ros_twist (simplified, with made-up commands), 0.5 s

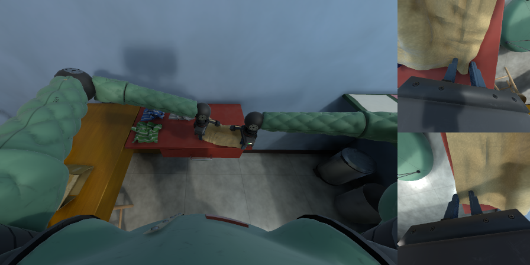R 555 -258 776, 0 0 -100, 100 -1 0, 24. L 624 -21 773, 2 -1 -100, -92 38 -2, 28. Base. Head 0 52. Camera 138 -3 1434, 61 0 -79, 0 -100 0

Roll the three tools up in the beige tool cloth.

right_twist: {linear: {x: 0.000, y: 0.000, z: 0.000}, angular: {x: 0.00, y: 0.00, z: 0.00}}
right_gripper: {position: 0.024}
left_twist: {linear: {x: 0.017, y: -0.008, z: 0.002}, angular: {x: 0.09, y: 0.22, z: 0.00}}
left_gripper: {position: 0.015}
cmd_vel: {linear: {x: 0.000, y: 0.000}, angular: {z: 0.000}}
head: {pan: 0.00, tilt: 0.00}
